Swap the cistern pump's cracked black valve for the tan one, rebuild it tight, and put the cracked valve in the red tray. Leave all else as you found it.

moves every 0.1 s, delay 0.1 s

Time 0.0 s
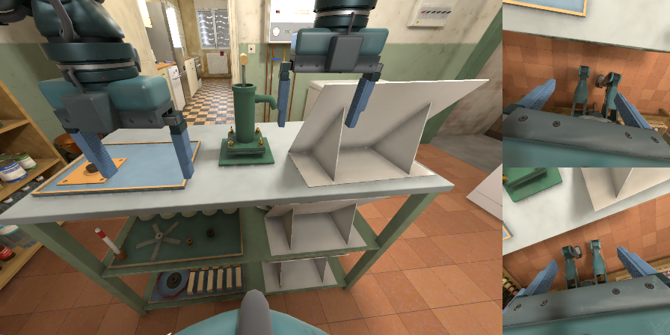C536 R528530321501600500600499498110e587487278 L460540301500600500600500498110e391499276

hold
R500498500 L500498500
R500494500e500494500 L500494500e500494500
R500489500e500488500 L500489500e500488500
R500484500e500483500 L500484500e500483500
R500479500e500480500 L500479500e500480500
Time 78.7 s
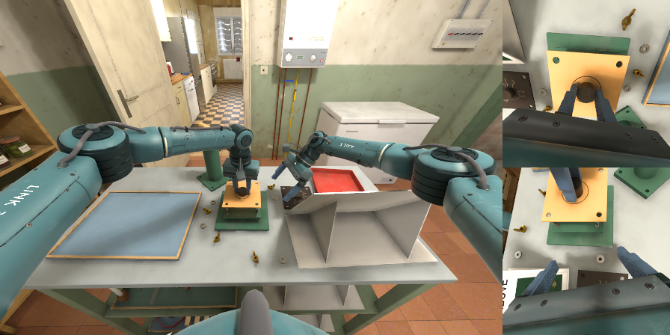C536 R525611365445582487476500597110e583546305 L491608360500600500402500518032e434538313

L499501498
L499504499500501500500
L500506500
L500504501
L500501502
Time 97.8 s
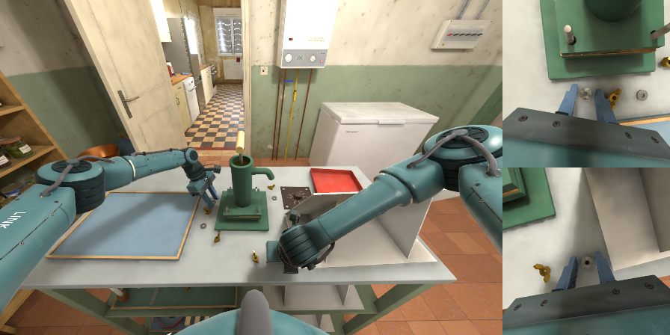C536 R522631313501594535600500497032e583537306 L461630369533594490470500405032e417554309

R500500497499500500495 L500500501500500501496
L500499501
L499499500500500500500
hold
L500500500
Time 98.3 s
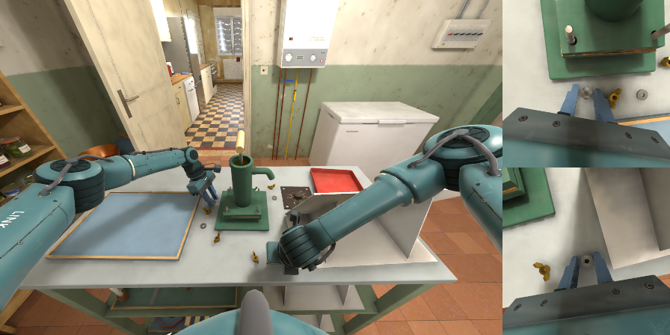C536 R522630311501594534600500497027e583537305 L461629369532594490470500405028e417553309

R500500500500500500486 L501500500500500500485
hold
L500500500
hold
R500497500 L500499500
R499487501500500500490 L500491500500500500490
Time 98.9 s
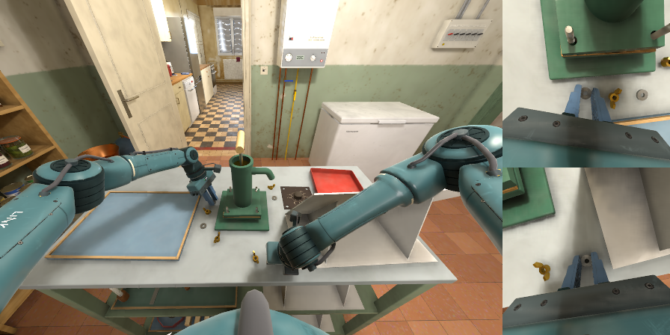C536 R522631311501594534600500497020e583537305 L461630369533594490470500405019e417553309

R496476503500499500500 L500481500
R487472509500496500500 L502474500500501500500
R478473518500493500500 L505471501
R473474525500490500500 L508469502500503500500e503483503
R474475529500487500500 L511468502499504500500e507481503
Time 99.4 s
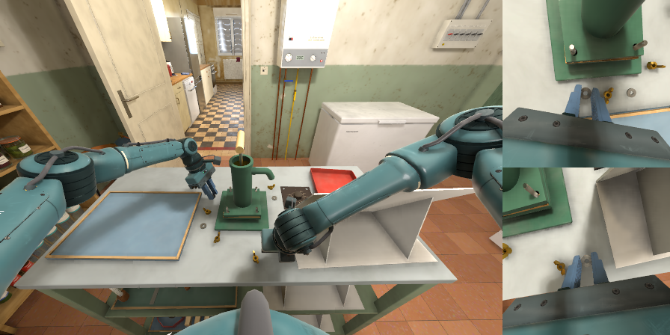C536 R517619316499594534600500503019e582529305 L462619369532594490469500405019e415548309

R479478535500485500500 L517471503500504500500
R484481540500485500500 L523478504500505500500
R486487543500486501500e495496501 L529487505500506500500
R486491544501488501500 L531494505500506500500
R490496534501491500500 L523500504500505500500
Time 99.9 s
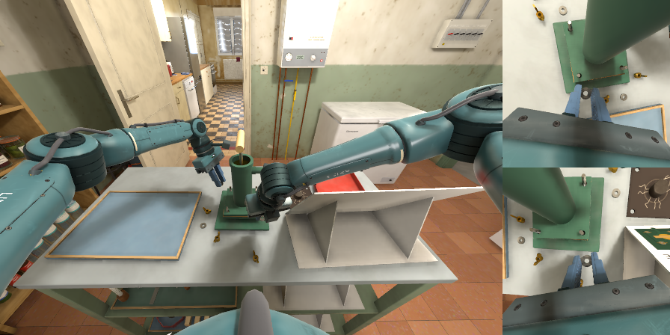C536 R507608335490594532596500528019e578523305 L473606371531594487461500408019e424541311

R493499523500494500500 L514502502500504500500
R497500511 L506501501
R499500503
R500500500501500500500
hold
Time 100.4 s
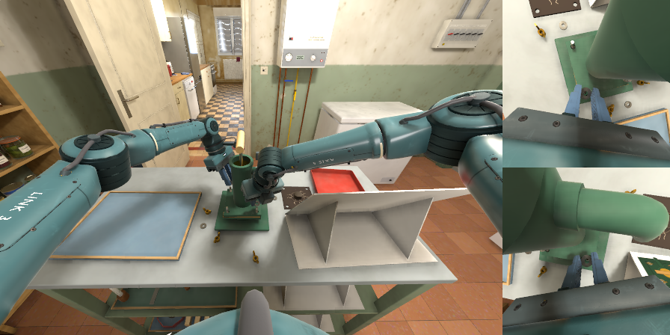C536 R503607346487594531593500537019e575525306 L480606372530594485455500411019e432543313

hold
R500504499 L500505501
R501507498 L500510501
R501508499 L500511500
R500507500 L500508500
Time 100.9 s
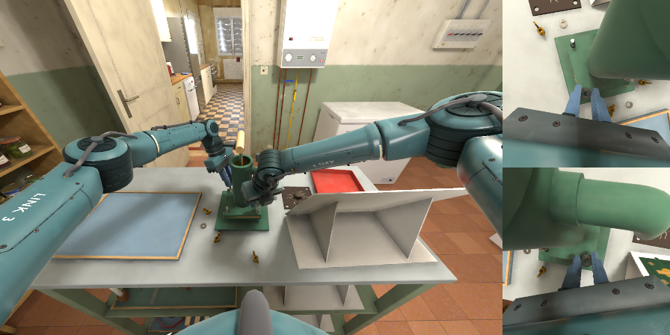C536 R503609345487594532593500537019e575525306 L480608372530594485455500411019e433544313

R500506500 L500505500
R500505500 L500504500
R500504500 L500503500
R500503500 L500503500
hold
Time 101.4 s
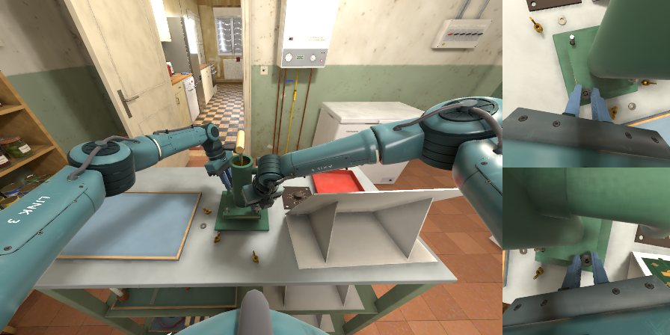C536 R503612345487594532593500537019e575527307 L480611372530594485455500410019e433546313

hold
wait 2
R500501501
R501501500
hold
R502501500
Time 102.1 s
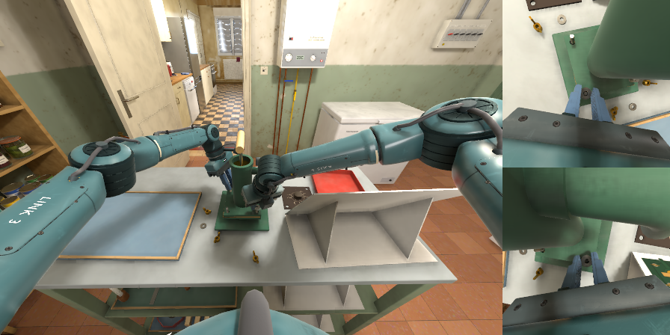C536 R504612346487594532593500537019e575527307 L480612372530594485455500410019e433546313

R501502502
R500502503
R498502502
R498500500
R498500498
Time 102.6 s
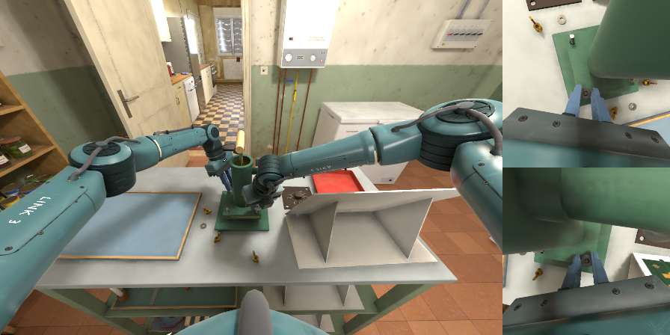C536 R503613346487594532593500537019e574528307 L480611372530594485455500410019e433546313

R499500497
R501500497
R501500499
R500501500
hold
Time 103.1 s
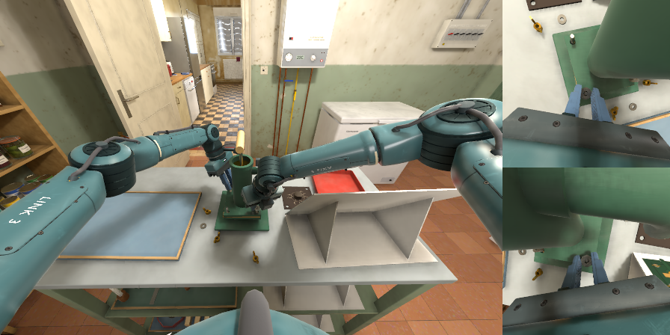C536 R503613345487594532593500537019e575528307 L480612372530594485455500410019e433546313

hold
hold
R500505500 L500506500
R500511500 L500511500
R500512500 L500512500
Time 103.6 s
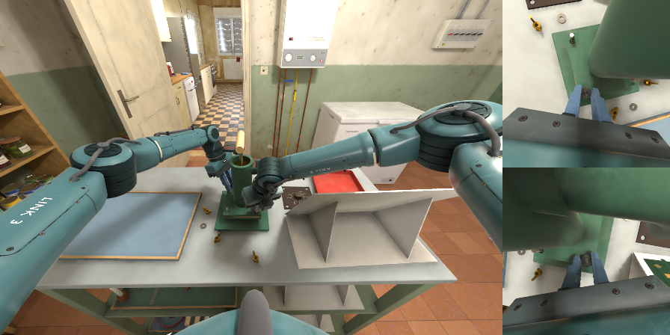C536 R503614346487594532593500537019e574528307 L480613372530594485455500410019e433547313

R500508500500500500514 L500508500500500500514
hold
L500501500
hold
R500498500 L500498500
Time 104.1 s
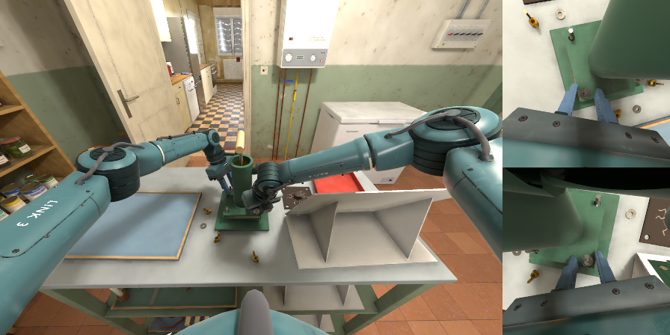C536 R503617346487594532593500537033e574531307 L480616372530594485455500411033e434549313

R500486498 L500486500
R500474494 L497475498
R499476481 L488476492e476480498
R498487467e503483495 L478485485e464482493
R498497458 L471496479e457487489
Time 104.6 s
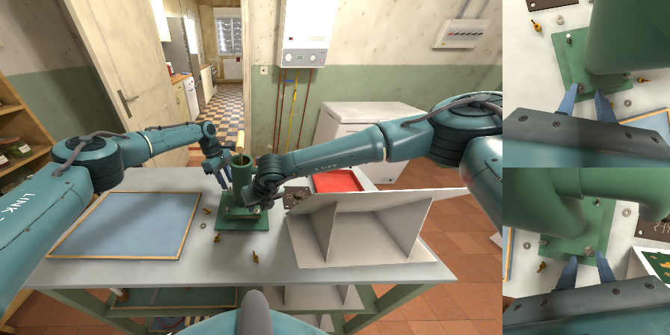C536 R503608340487594532593500537033e576525306 L476607370530594485456500410033e428543312

R498503454500500499503 L467503477500500499503
R498512454 L468512477
R498519459 L473519481
R499529465 L478529485
R500534474 L485534489
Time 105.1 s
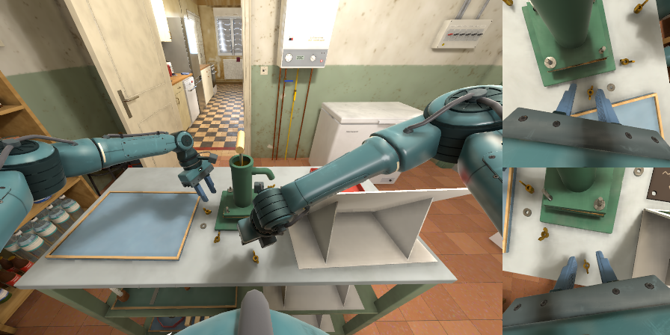C536 R502614317488594532593500537036e574524306 L460613359531594485456501410036e407542305

R499524485 L492523494
R500509495 L497508498
R500501499
hold
R500502500 L500502500
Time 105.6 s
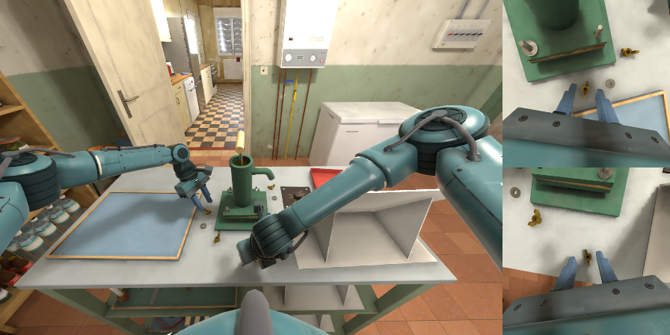C536 R502622311487594532593500537036e571531308 L457621356531594485456500410036e404546303

R500510500500501500500 L500510500e504502503
R501518500 L501518499
R501518500 L501518499
R501514500 L500514499
R500508499 L500507500
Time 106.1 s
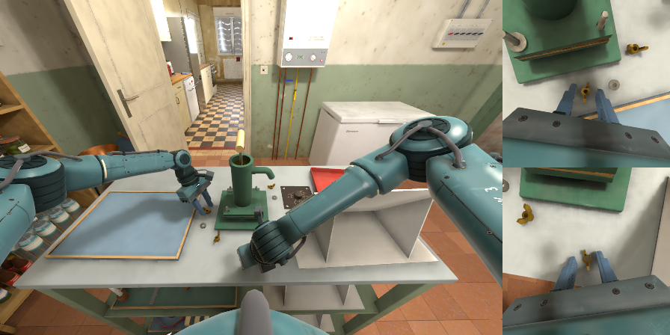C536 R502628311488594532593500536036e570535309 L457627356531594485455500410036e405548304

L500503500
hold
R500499501500500500494 L500500500500501500495
hold
hold
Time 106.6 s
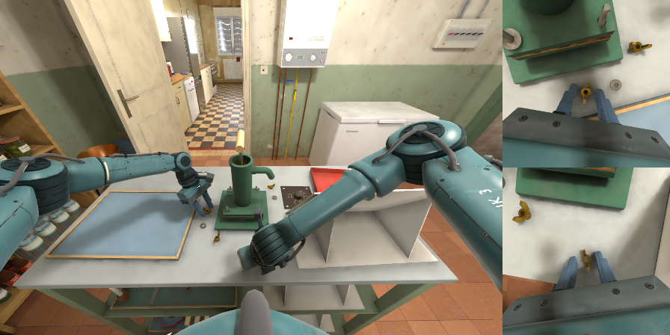C536 R502629311488594532593500536031e569536309 L457629356531594485455500411032e405549304

hold
R500500500500500500479 L500500500500499500478
hold
hold
hold
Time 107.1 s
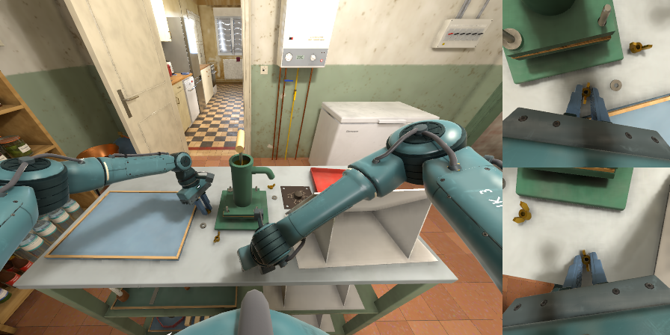C536 R502629311488594532593500536016e569536309 L457629356531594485455500410016e405549304

R500498500 L500497500
R500485501 L500486501
R500470505 L502473502
R501460513e508467493 L507464506e503480502
R501458523 L513461510
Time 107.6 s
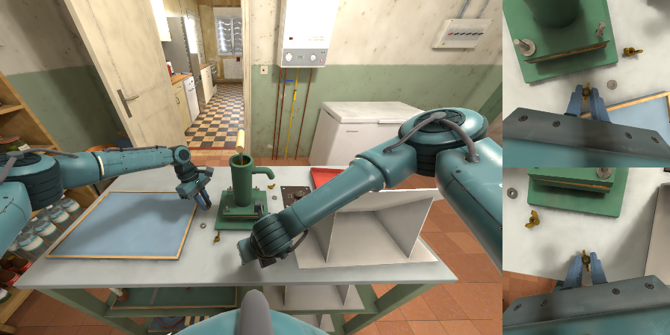C536 R502621313488594532593500536016e571531308 L458621357531594485456500410016e404546304

R501465535 L520464515
R501475542 L526471520
R502485550 L532482525
R502492552500499501500 L536491527
R503499543 L530499522
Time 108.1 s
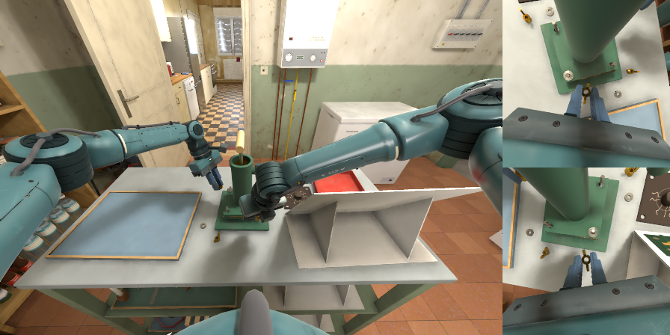C536 R503607334488594532593500536016e576521305 L471606367531594485455500411016e417541309

R502501531 L521503516
R500501515 L509502508
L503501502
hold
hold
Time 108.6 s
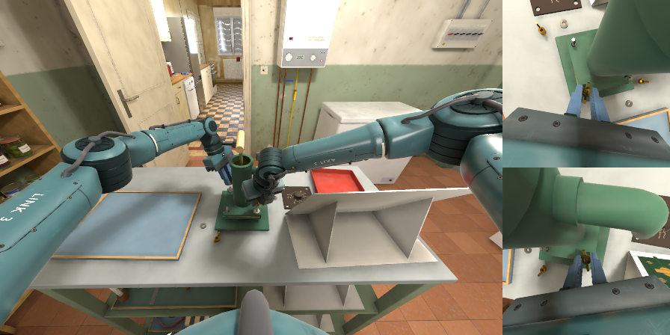C536 R504607345487594532593500537016e576524306 L479606372531594485455500410016e432544313

R500506500 L500506499
R499510499 L501511499
R499510499e495502502 L501510499
R500506499 L500506500
R501503499 L499504501
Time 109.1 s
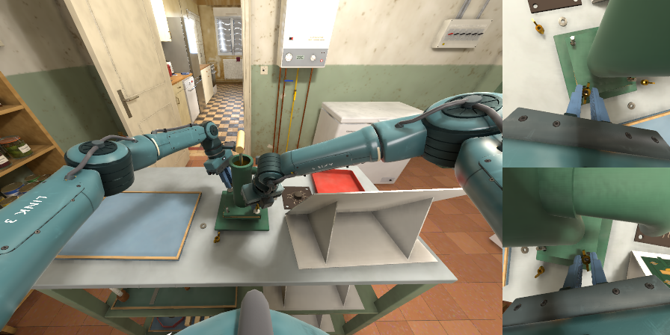C536 R503611345487594532593500537016e574526306 L479610372531594485455500410016e432546313

R502502499 L499502501
R502501501 L499501499
R502501502 L499500497
R499501502 L501500498
R497501501 L502500498
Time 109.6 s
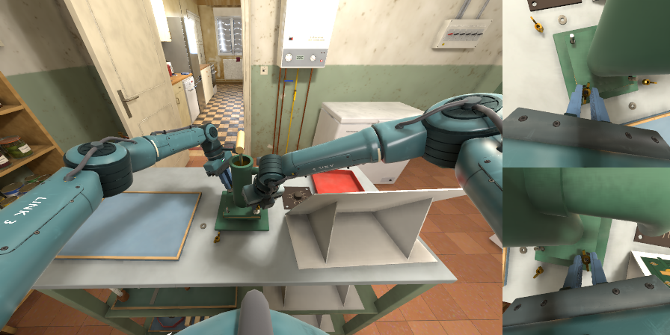C536 R504612345487594532593500537016e575526306 L479611372531594486456501410016e431547312

R497501500 L503500499
R498500498 L503500500499500500500
R499500497 L502501501
R500500497 L500501502
R500500498 L500500500
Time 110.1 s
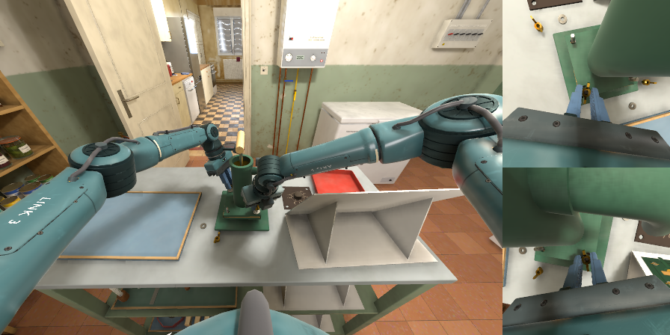C536 R504612345488594532593500537016e574526306 L479611372531594485456500410016e433547313

R500500499 L500500499
hold
L500500499
hold
hold
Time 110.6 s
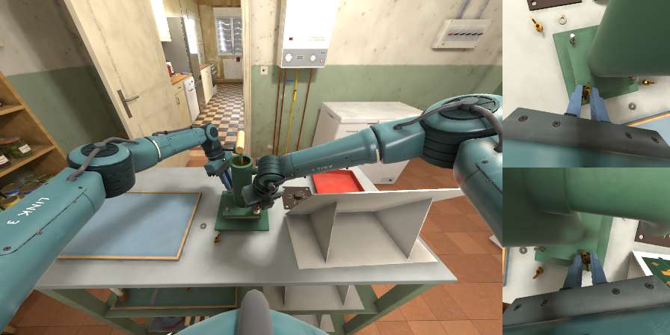C536 R504612345487594532593500537016e574526306 L479611372531594485456500410016e432547312

R500504499 L500503500
R500507499 L500506500
R500507499 L500506500e503500501
R500505499500500500520 L500505500500500500520
hold
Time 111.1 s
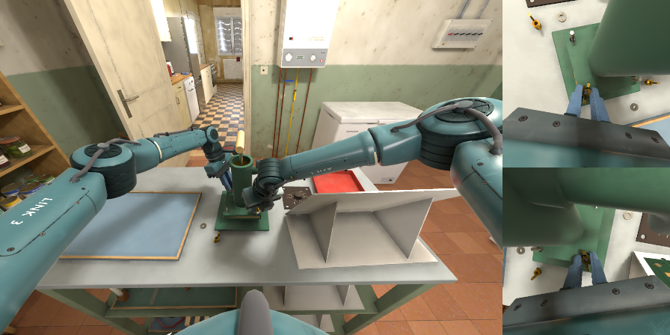C536 R504614345487594532593500537016e574527307 L479613372531594485456500410016e433547312

hold
R499500499499500500500
hold
hold
hold
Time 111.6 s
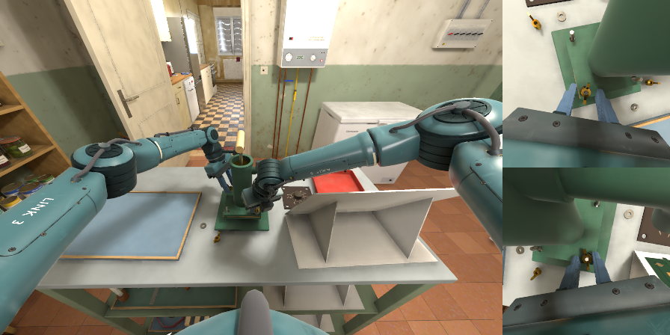C536 R503614345487594532593500537029e574528307 L479613372531594485456500410036e433547313

hold
R501498501 L500498500
R501487499500503500500 L499487501500498501500
R501478496499507501516 L497477504499495501513
R501484491499516503500 L493481509498486501500
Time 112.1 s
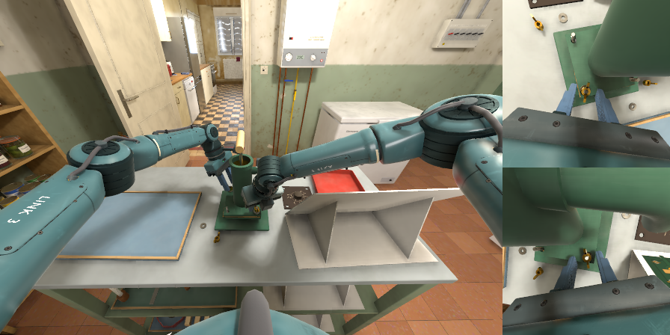C536 R504611344488594532594500534038e574526306 L479610372531594485458500409036e433546313

R503496486498525504525 L488492515497478502521
R504503483497530504500 L485500518496473503500
R506504482497532505522 L484502519496471504516
R511502480498533506500e501497499 L485502519496470504500
R517498480500533506521 L486503517496470503516
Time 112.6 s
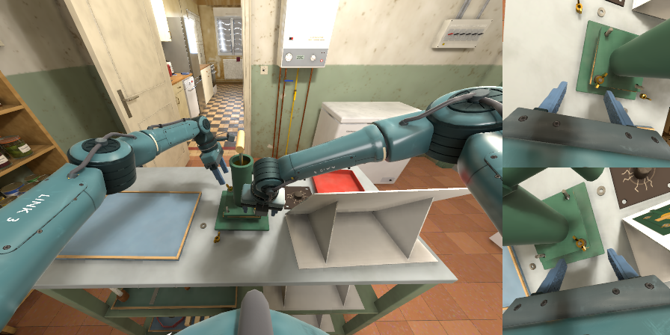C536 R506609336496595532598509484081e574524306 L472607381531595494502493400073e434545313

R519496482500532505500 L489504513496470502500
R519498484500532506513 L493504509495470501516
R515502492501532506500 L495504506495471501500e494498500
R511506499502533505506 L496505505495470501516e493494500
R507509504502533505500 L495504505495470500500
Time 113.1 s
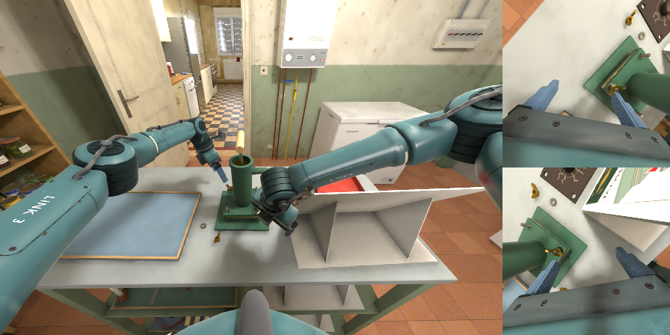C536 R515609329506594533571519432108e579523304 L467609387530595503554485417102e434546313

R505510505502531505500 L495504505495472500500
R503506503502519503500 L497503503497483500500
L500501501499494500500
R500500500
R500500500
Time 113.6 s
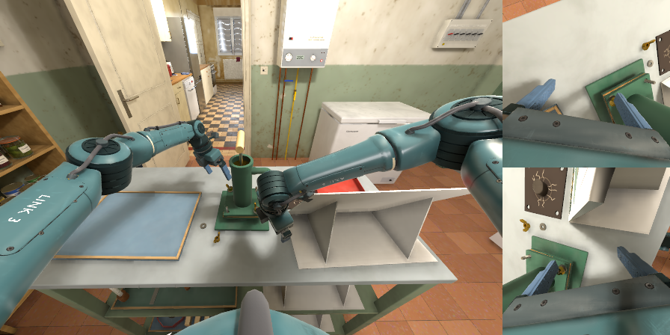C536 R517612330512594532541525412110e577527306 L466610388529596507578481440110e432545313

Re497496500
Re490481498
Re481469496
Re476466494
R500499500e473466492
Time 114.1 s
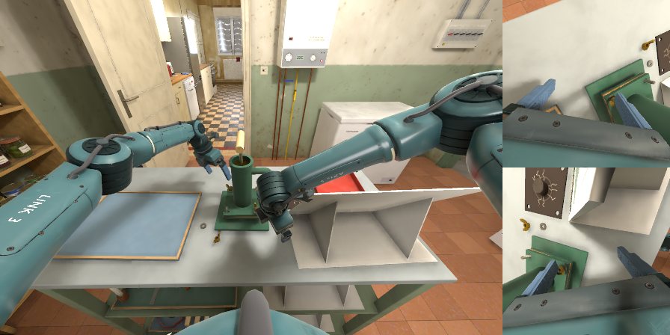C536 R517612330512594532542525413110e573519305 L466610388529596507578481440110e432545313

R500499501e470467490
Re468469488
Re469474487
R500499500
hold
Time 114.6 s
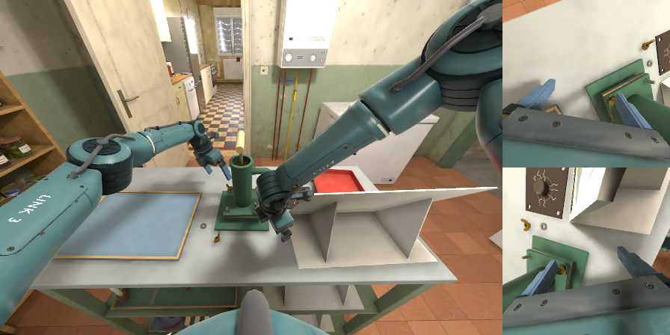C536 R517612330512594532542524413110e557503300 L466610388529596507578481440110e432545313

hold
hold
hold
R490501500e496505503 L505501498
R480502500e494512507 L510502495
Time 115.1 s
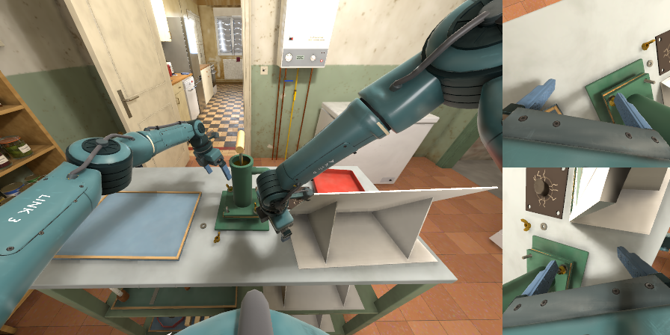C536 R517612330512594532542524412110e556502299 L466610388529596507578481440110e432545313

R476502499e495517509 L511504495
R477503499e496518509 L508505496
R482505499e495517508 L505508497
R487508500e495515507 L501509499
R493511501e499516507 L500510500
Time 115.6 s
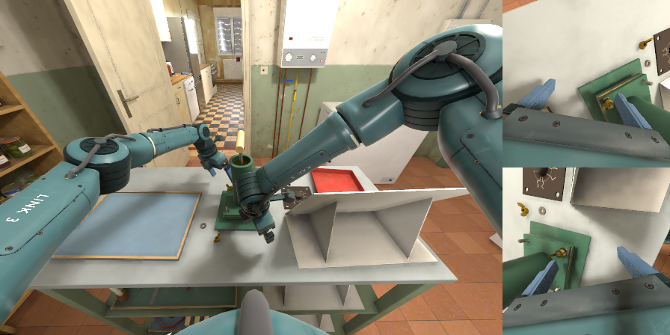C536 R506614330513594532542524412110e553510303 L470613386528596507578481440110e431545313

R499514502e503517507 L501509499
R504509507e509516506 L504506493
R507503512e515514505 L506502487
R510500512e515508503 L502499484
R514500510e514503501 L496499484
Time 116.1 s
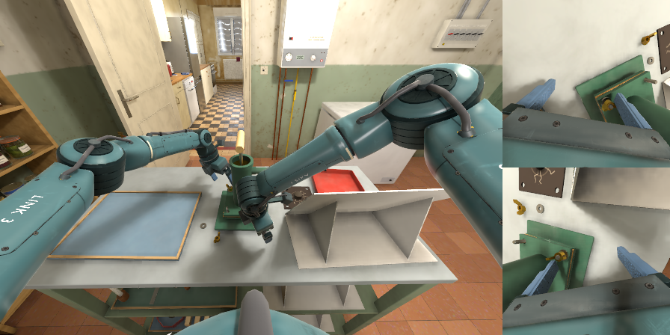C536 R506618334512594532542524413110e556518306 L472616383529596507578481440109e429545312

R517500507e518506501 L492500484
R519501503e522509501 L489500485
R518501496e519504499 L485500492
R514501487 L483500499
R507501482 L483500506
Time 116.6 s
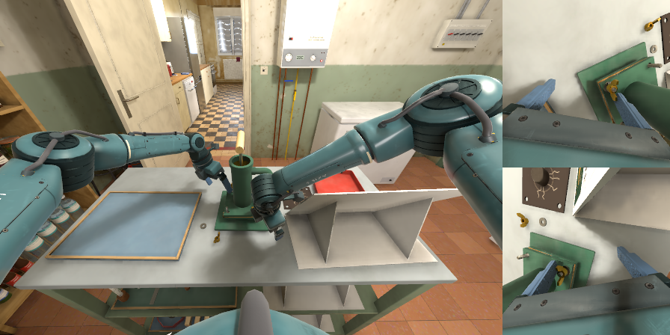C536 R514618335512594532542525413110e566521307 L466616377529596507578481440110e418540310

R501501481 L486500512
R492500485 L494500516
R486500490 L502501517
R483500492 L508500515
R483500495 L512500513
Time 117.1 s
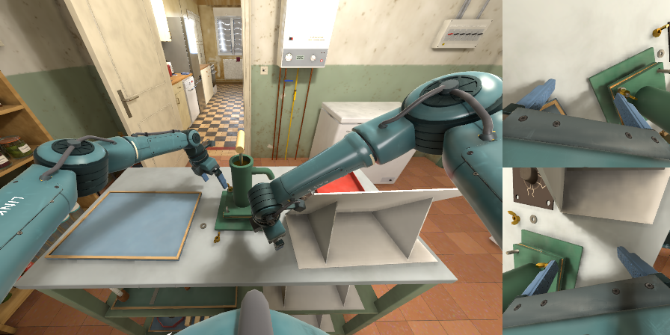C536 R512618327513594532541524412110e565520307 L463616383529596506577481440110e422544311

R484500503 L515500511
R485500510 L518501506
R491500515500500500500 L518501497
R497500517 L516500490
R505500516 L509500485e483485497
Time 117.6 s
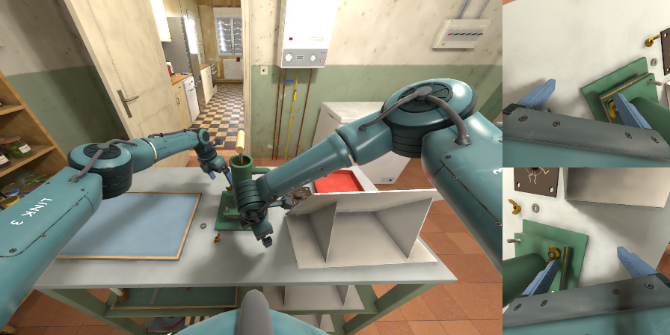C536 R505618331513594531541524412110e559522308 L470616385528596507578481440109e431547313

R512500513 L502500482e478484497
R516500510 L495500483e477490495
R519500507 L491500484e480492495
R519500501 L486501487e481494495
R517500493 L483500493
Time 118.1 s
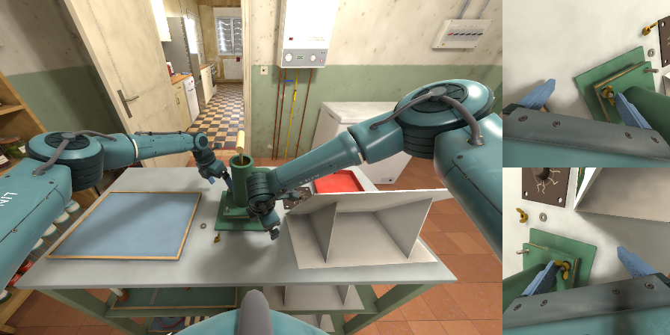C536 R512618336512594532542524413110e564522307 L469616377529596507578481441110e421541311

R512501485 L483500501
R507501482 L484500508
R500502481 L490500514
R490501485 L497500517
R485500490 L504500517
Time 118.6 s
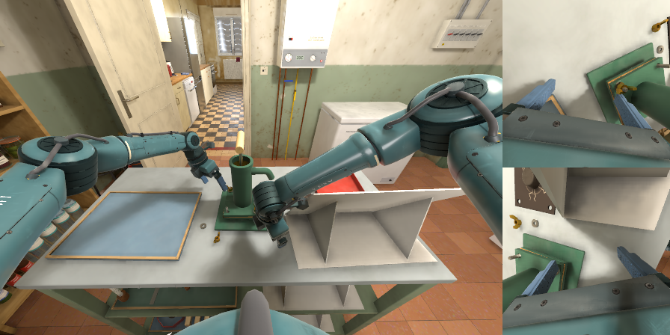C536 R514618329512594532541525412110e567521307 L462617380529596506578481440110e418543310

R484501492 L509501515
R483500498e484500501 L513501513
R483500505 L516501510
R486500512 L518501502
R492500516 L517500494
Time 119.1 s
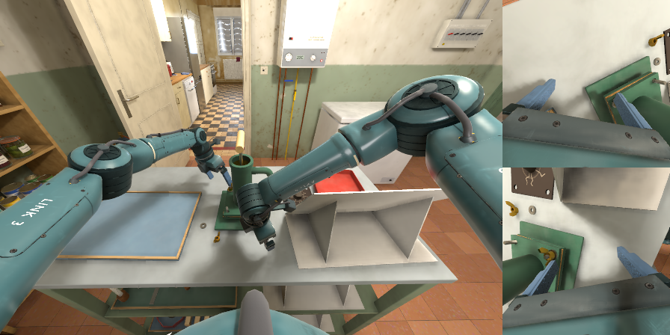C536 R506618328513594532541524412110e560521307 L468616387529596506578481440110e431548312

R501500517 L513499487
R508499516 L507499483e480485498
R513499512 L500500481
R517500509 L494500483
R520500504 L489501485
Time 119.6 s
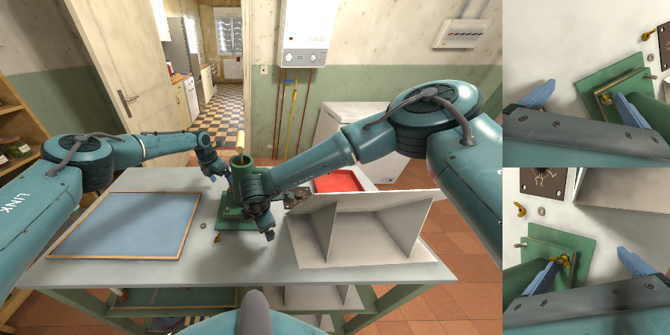C536 R508618335512594532542524413110e561523308 L471616380529595508578481441109e425543311

R520500501 L487501487
R512501498 L491500493
R505501498
hold
hold
